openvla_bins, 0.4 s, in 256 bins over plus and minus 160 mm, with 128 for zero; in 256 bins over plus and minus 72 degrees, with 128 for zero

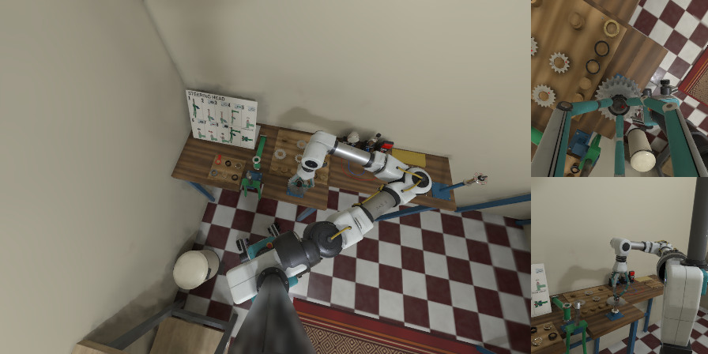R 180 28 923, 1 36 93, -22 91 -35, 31, tips 0 -22 199, 19 11 199, -19 11 199. Base. Camera 1783, 0 -36 -93

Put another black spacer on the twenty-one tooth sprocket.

128 130 135 128 128 128 24 128 128 128 128 128 128 128 128 128 128 128 128
